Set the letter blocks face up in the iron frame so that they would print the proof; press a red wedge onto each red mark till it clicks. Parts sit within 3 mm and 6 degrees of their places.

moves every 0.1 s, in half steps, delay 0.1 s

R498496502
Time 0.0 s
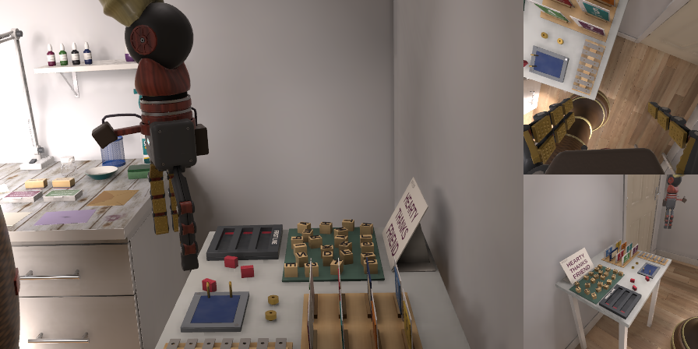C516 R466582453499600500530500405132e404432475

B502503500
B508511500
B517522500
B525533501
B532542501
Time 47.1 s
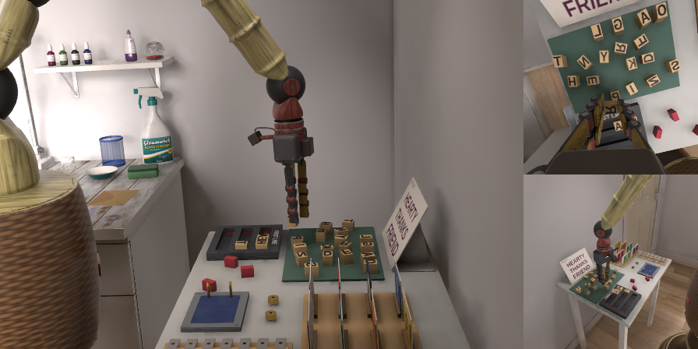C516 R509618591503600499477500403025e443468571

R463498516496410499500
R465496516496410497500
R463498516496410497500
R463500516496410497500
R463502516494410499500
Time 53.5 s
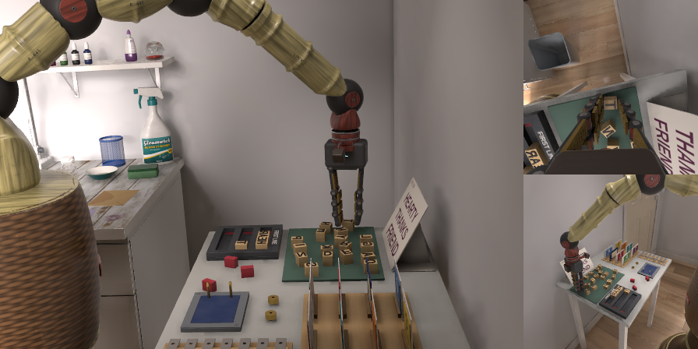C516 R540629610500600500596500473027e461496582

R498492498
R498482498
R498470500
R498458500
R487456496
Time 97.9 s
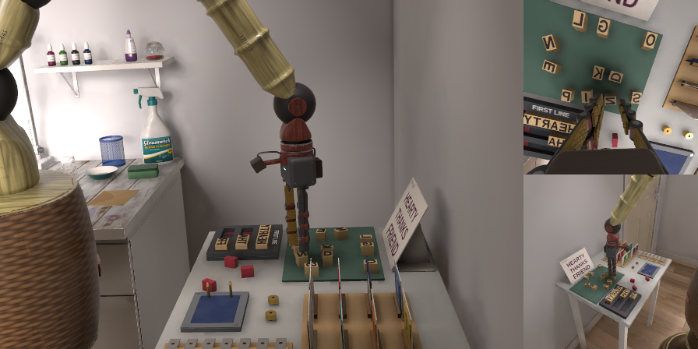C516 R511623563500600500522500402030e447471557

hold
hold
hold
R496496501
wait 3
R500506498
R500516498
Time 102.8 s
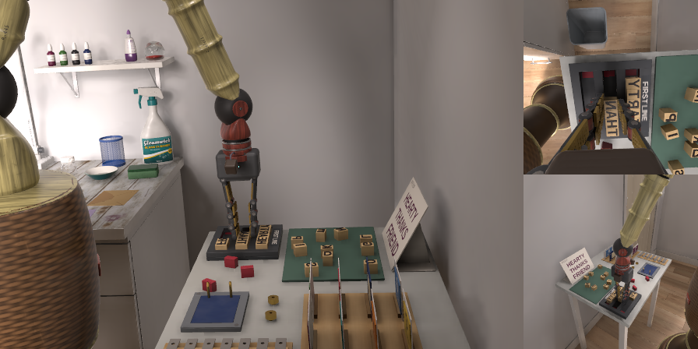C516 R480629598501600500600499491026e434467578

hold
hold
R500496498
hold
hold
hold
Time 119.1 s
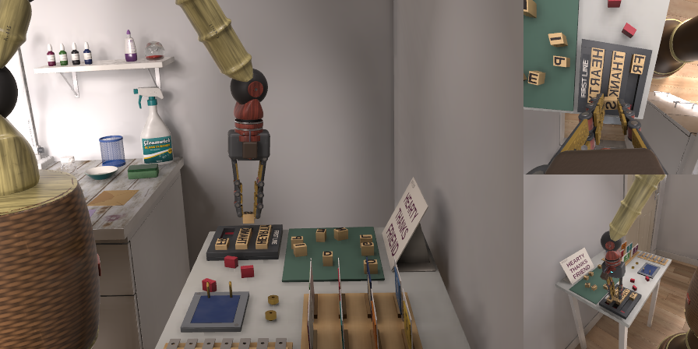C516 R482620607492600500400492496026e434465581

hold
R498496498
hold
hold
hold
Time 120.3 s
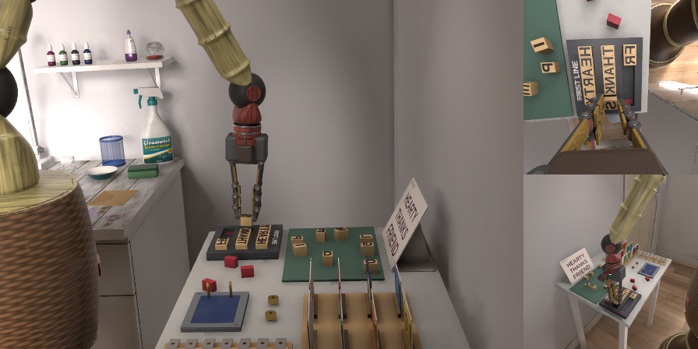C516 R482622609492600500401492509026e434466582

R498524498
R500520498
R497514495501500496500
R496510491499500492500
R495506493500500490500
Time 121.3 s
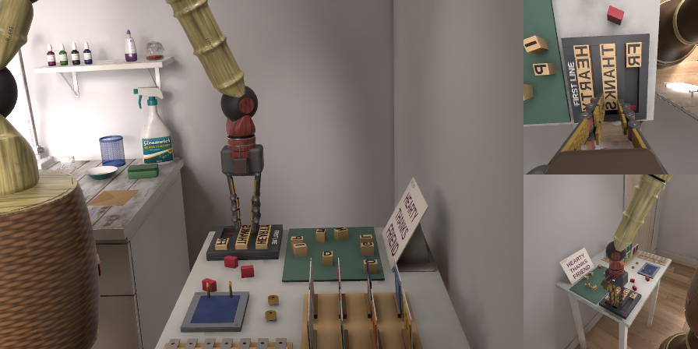C516 R481629608498600500400498509026e435469584

hold
hold
hold
R498482498
R501466494
R516452480500496500500
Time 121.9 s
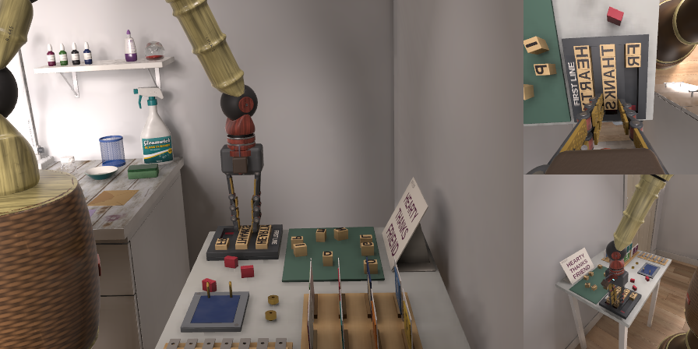C516 R481627608499600500400499509030e435468583

R531454461500490500500
R555464441500484500500
R571478423500482500500
R578490416498482500500
R576498414498484498500
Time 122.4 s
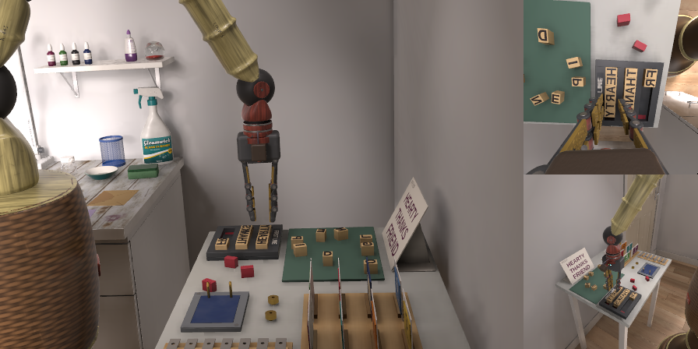C516 R493619595498600500400498498030e436464575

R573502420498484498500
R568508425500484498500
R551516442498486498500
R531522463498490498500
R513514484
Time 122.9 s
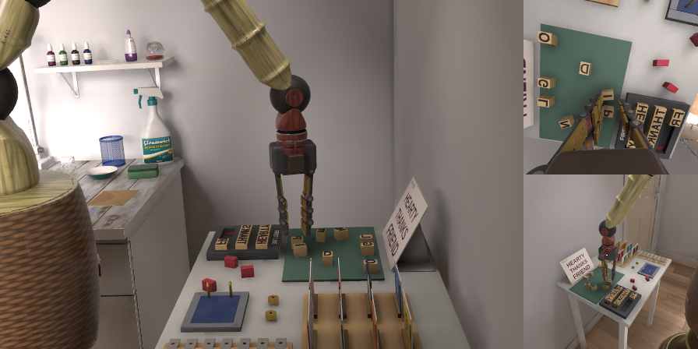C516 R509622577499600500401499485030e445470565

hold
hold
hold
hold
hold
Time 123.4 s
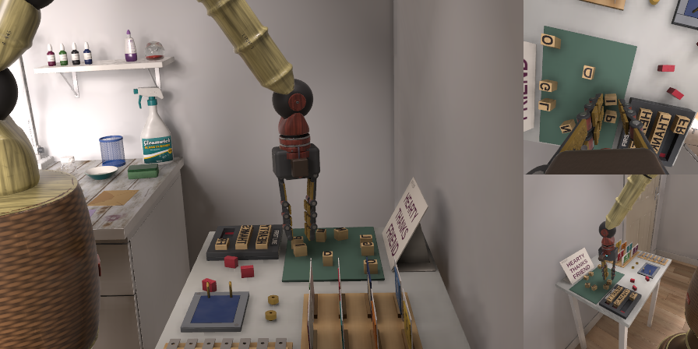C516 R510623576500600500401500484030e447471564

R498508500
R498518500
R498524500
R500518498
R498512498
R496508497
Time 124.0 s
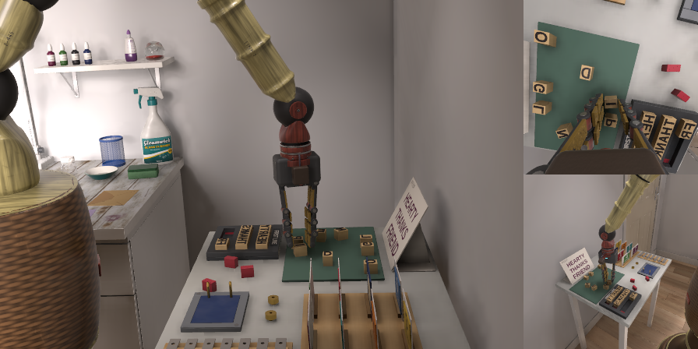C516 R511628577499600500401499484030e449474564

R498504500
hold
hold
R498496500500500500494
hold
hold
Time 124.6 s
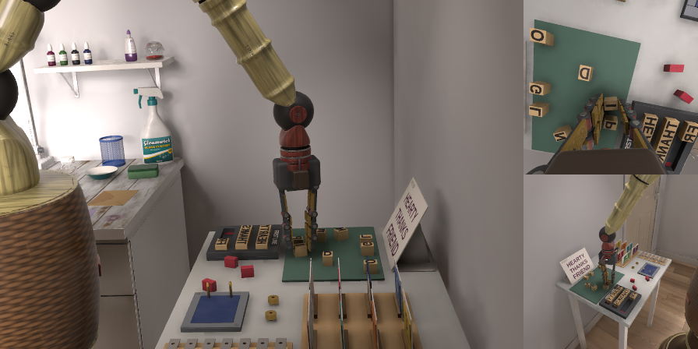C516 R510629577500600500401499484030e449476565

hold
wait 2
R498496498
R498488498
R498476498
R498462500
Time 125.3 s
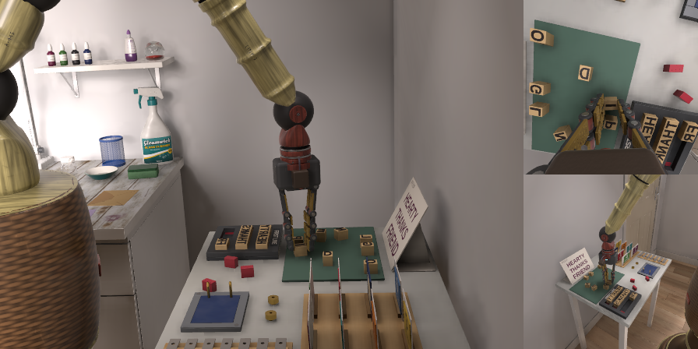C516 R510629576499600499401499484025e449475564

R494456501
R474456510500506500500
R447460521500510502500
R421472534501514504500
R403482541501516506500
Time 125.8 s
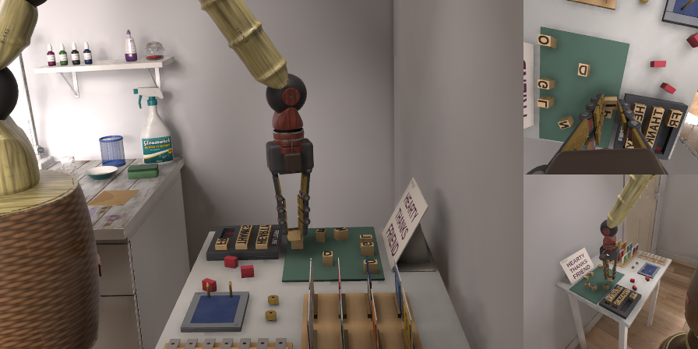C516 R506620578500600500401499487025e443467565

R393494544501518508500
R392496546501518506500
R395504544501518508500
R405508542501516508500
R426516529501512506500
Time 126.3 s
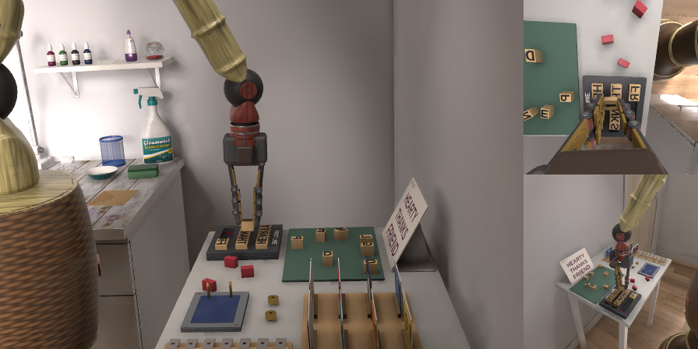C516 R480618590495600500400495502025e431460571

R452520518501508504500
R477514506502506502500
hold
R498498500500500500500
hold
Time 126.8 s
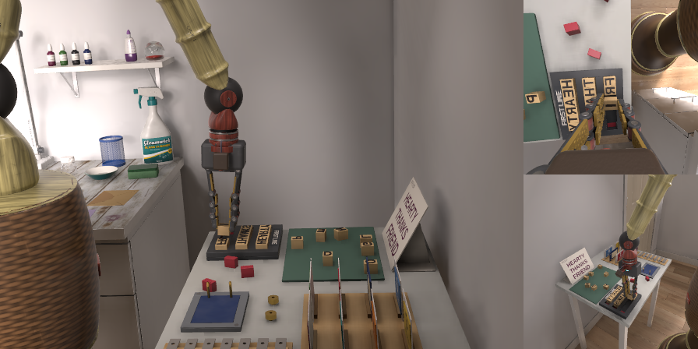C516 R469622594492600500401492509025e429460575

hold
R500496498
R500502498
R500514498
R498522498
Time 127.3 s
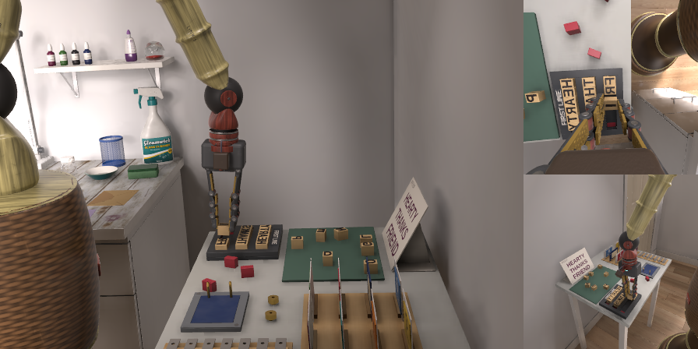C516 R469622595492600500401492509025e429461575

R498524498
R496518497501500496500
R495512495501500494500
R495506493499500492500
R495504495500500490500
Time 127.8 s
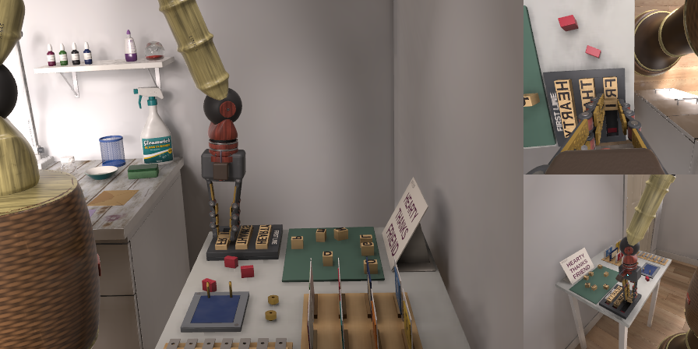C516 R469628594494600500401494509026e432464576

R496502497499500492504
hold
hold
hold
hold
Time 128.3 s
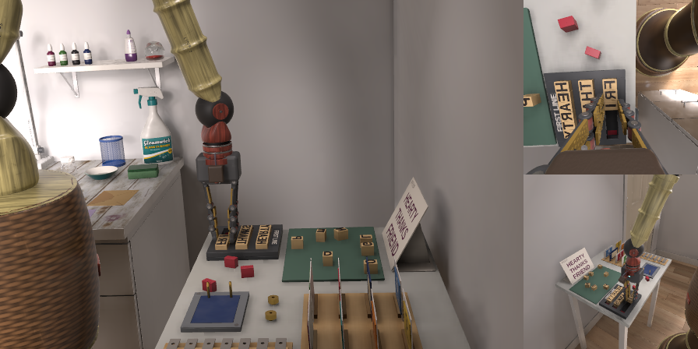C516 R469629594499600500400499509025e430464577

hold
hold
hold
R498482498
R503466496500496500500
R519454497500480500500
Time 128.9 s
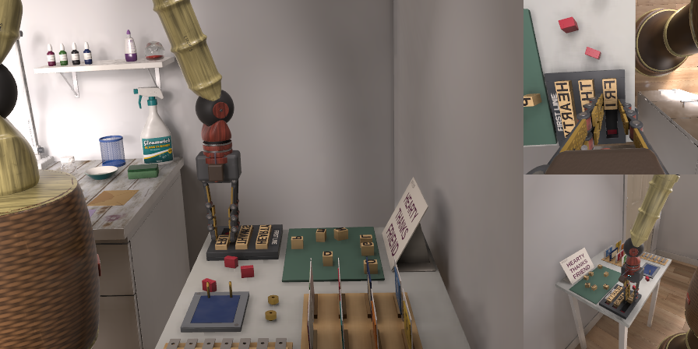C516 R469627594499600500400499509030e430463576

R541456499500460500500
R577466504500440500500
R601478504500426500500
R613490504500418500500
R615494502500418500500
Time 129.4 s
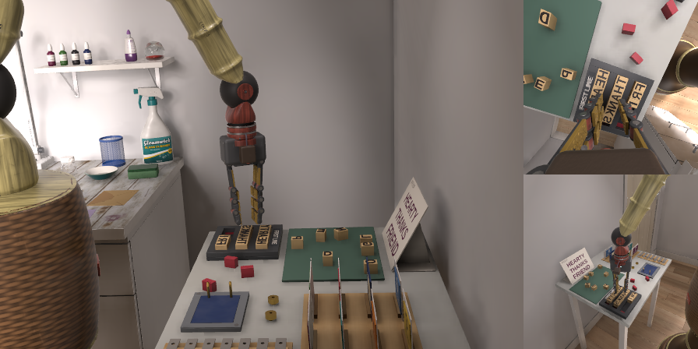C516 R485619595499600499407499464030e432461574

R613496504500418498500
R613496504502418498500
R609502503502420498500
R601508502501426496500
R577518502501440496500
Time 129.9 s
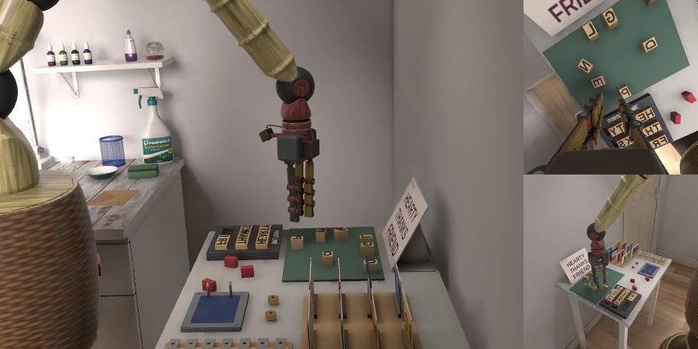C516 R514620596498600500453499412030e446472574

R549520501501458496500
R518514499500478498500
R504502499
hold
hold
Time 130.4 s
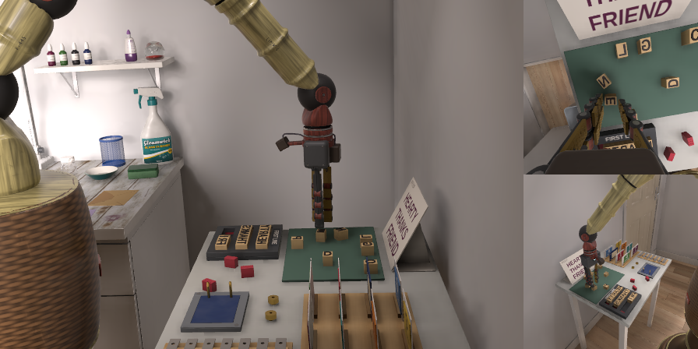C516 R523623596499600500477500403030e452480574

hold
R498508498
R498516498
R498522498
R500518498
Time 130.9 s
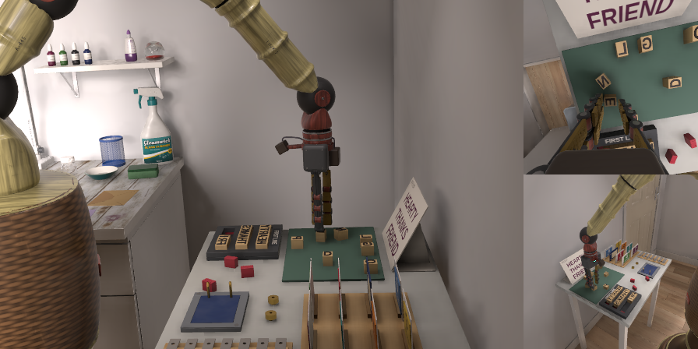C516 R523626596499600500477500403030e453481575

R498514498
R498508498500500498494
hold
R498498500
hold
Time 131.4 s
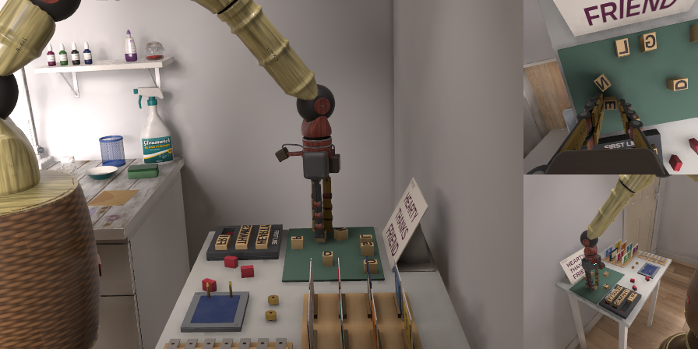C516 R523629596500600500477500403029e454483575

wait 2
R498496498
R498488498
R498476498
R498462498
R494456497500502500500
